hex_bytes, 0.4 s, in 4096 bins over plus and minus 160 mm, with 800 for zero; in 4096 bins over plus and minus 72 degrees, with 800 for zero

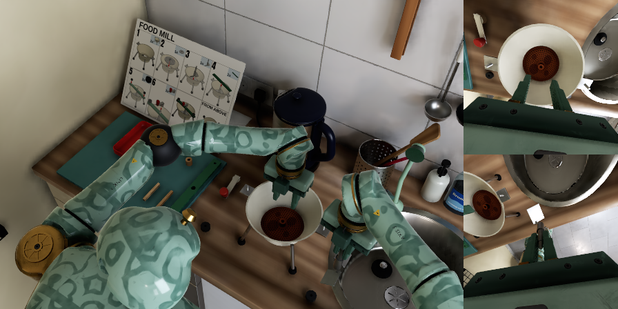R 225 933 528, -2 100 1, 74 2 -67, 11. L 123 1017 722, -1 100 0, 84 1 -55, 40. Base. Camera 1186, -1 76 65, 100 1 0

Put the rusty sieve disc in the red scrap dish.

7FF80B7FC800800800FFF806803886800800800A29800800800
